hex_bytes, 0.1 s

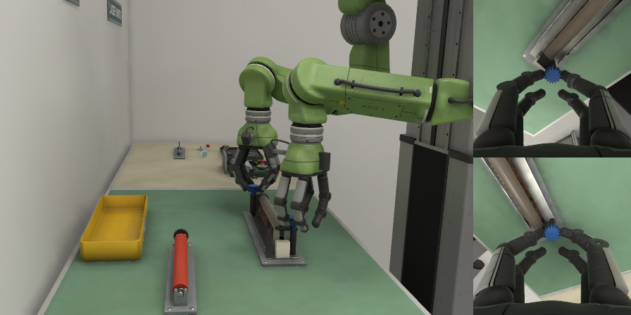R 53 296 1181, 0 100 0, -94 0 33, 23, tips 18 -19 146, 18 20 146, -18 18 146, -18 -18 146. L 130 296 914, 0 100 0, 66 0 75, 22, tips 18 19 147, 18 -19 147, -18 -19 147, -18 19 147. Base. Camera 377, 0 19 98, 100 -2 0

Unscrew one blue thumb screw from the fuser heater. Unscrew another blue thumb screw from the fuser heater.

800800800800800800D508007F27F88008008008007F17FA80080F7FA800800800800800800DD28008778038007EF8018008248018007DC800800800800
